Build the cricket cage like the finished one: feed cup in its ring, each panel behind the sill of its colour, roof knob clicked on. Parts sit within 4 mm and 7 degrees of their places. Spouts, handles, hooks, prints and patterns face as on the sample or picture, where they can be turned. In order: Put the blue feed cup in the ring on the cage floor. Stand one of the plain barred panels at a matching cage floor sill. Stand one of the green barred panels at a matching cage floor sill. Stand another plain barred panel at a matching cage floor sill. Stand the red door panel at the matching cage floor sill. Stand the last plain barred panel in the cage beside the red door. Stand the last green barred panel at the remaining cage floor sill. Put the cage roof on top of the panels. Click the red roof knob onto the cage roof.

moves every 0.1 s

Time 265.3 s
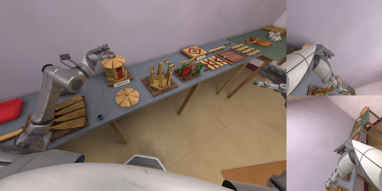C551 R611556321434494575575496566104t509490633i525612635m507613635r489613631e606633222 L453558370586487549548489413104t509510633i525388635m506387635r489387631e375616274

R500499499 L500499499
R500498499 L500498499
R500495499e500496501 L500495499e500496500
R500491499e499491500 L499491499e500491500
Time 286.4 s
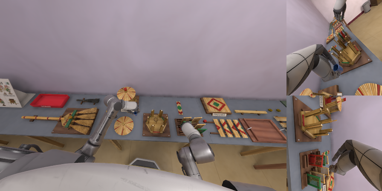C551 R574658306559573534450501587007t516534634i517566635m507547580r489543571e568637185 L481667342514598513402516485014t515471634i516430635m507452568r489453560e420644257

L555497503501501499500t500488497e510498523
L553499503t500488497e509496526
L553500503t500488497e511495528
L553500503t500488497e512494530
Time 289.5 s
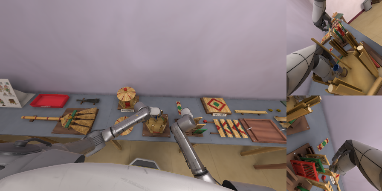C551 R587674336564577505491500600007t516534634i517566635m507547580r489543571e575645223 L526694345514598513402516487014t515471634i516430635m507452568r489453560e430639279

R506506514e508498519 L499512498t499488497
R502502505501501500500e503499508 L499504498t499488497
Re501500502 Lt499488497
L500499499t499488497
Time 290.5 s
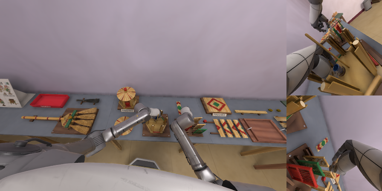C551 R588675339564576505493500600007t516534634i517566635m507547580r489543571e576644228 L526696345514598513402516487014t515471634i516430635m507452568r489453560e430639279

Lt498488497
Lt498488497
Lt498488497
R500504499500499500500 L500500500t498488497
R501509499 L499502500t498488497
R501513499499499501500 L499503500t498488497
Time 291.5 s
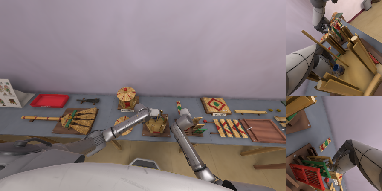C551 R588682339564577505492501600001t516538634i517563635m507547580r489543571e576644227 L526698345514598514402516487015t515472634i516430635m507452568r489453560e431639279

Rt501505500i501496500 Lt500501500i500499500
Rt501504500i501496500
Rt500501500i500499500 Lt499503500i500497500
Rt500505498i500495498m500500499r500500499
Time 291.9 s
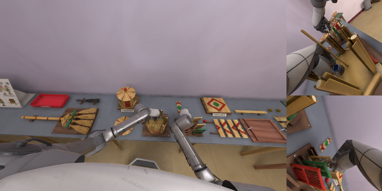C551 R588682339564577505492501600000t517541635i518561636m507547580r489543571e576644227 L526698345514598514402516487017t515473634i516428635m507452568r489453560e431639279

Rt501510496i501490496m500500497r500500497 L499494499t500502500i500498500
Rt501513495i502488495m500500496 L498486499t500499500
R499493499501500499500t501512496r500500497 L498471499
R499486499t501512496m500500497r500500497 L499456499
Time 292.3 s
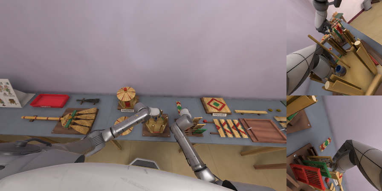C551 R588682339564577505492501600000t517542634i517560635m507547577r489543569e576644227 L525695345514598514402516487020t514475634i516426635m507452568r489453561e429639279

R495474499501498499500t501512496m500500497r500500497 L499447500
R491462499500496500500t501512496m500500497r500500497 L499445500i500499500m500501504r500502503
R485459497499491501500t501512496m500500497r500501497 L496451498t500501500i500498500m500501507r500501505
R480464495499485501500t501512496m500500497r500501497 L491461497500500500500m500502508r500501506
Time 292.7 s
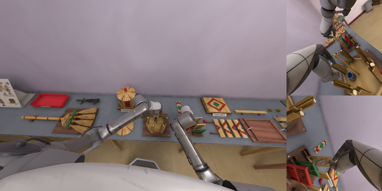C551 R585668339563577510485500599000t517542634i517560635m507547573r489544565e578644227 L525671345514598514402516487019t515474634i516425635m507453571r489455563e426637283

R477470494499482501500t501512496m500500497r500501497 L477475494504499502500t499504500i500496500m500500507r500501506e484500494
R476474495499481501500t501512496m500500497 L462486489508497504500i500496500m500500505r500501505
R476477495499481501500t501512496m500500497r500501498 L450496486511496505500r500502504
R475478495498481501500t501512496m500501497 L445501485512496506500m500500502
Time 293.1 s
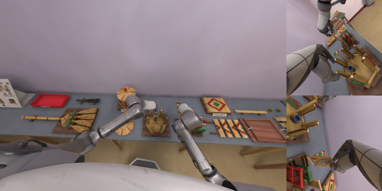C551 R575657337558578525459501591000t517542634i517560635m507548570r489545562e585642226 L510664342509597524402513485024t514477634i516420635m507453579r489456570e415638275

R475479495498481502500t501512496r500502499 L444504485513496507500
R475479496499481502500t501512496e525490509 L444505485514495507500r500500501
R475480496499481502500t501512496 L445505485514495507500
R475481495498481502500t501512496 L445504484514495508500
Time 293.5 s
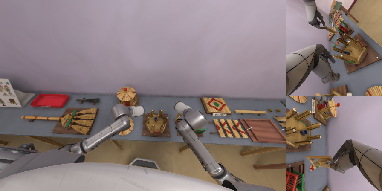C551 R566649336549579537439501579000t517542634i517560635m507549568r489547560e595639229 L490665338500592540402508481025t514478634i516420635m507453580r489457571e399637257

R475481495498481502500t501512496 L444504484514496508500e471491447
R474482495499480502500t501512496 L444504485514496507500e474488445
R474482496499480502500t501512496 L446504486513495507500e476485447
R474482496499481502500t501512496 L449504486512496506500e480483451
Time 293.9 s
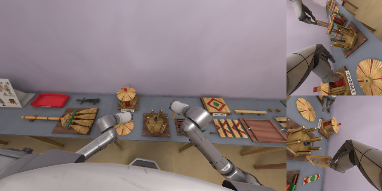C551 R553641335534581548417501556000t517542634i517560635m507549568r489547560e604634235 L464666332487580558403502475025t514478634i516420635m507453580r489457571e387631236

R474482497498481502500t501512496 L459503489509497505500e484484462
R474482497498480502500t501512496 L471502493e487487477
R474483497498480502500t501512496 L484501496502499501500e493493490
R474485497499481502500t501512496
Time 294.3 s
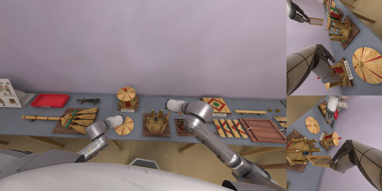C551 R543635334520582553406501534000t517542634i517560635m507549568r489547560e610628246 L451667329483575564404501473025t514478634i516420635m507453580r489457571e381626225

R473486497499481502500t501512496
R472487496498481502500t501512496
R471489496498481502500t501512496
R470491497498481502500t501512496
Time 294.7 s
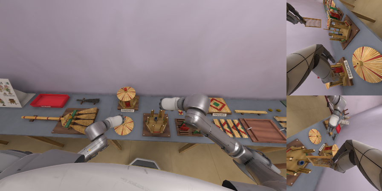C551 R531629333504583555400500508000t517542634i517560635m507549568r489547560e613622257 L450667329482574564404501473025t514478634i516420635m507453580r489457571e381626224

R470496497498480503500t501512496e499489526
R471502497499480503500t501512496
R473510497499481502500t501512496
R477517498498481502500t501512496
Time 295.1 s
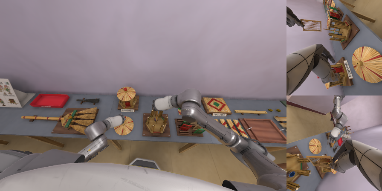C551 R516630331485584552403497476000t517542634i517560635m507549568r489547560e613619266 L451667329482574564404500473025t514478634i516420635m507453580r489457571e381626224

R482526499498482502500t501512496
R488534499499483502500t501512496
R493532499499488501500t501512496
R498524499t501512496
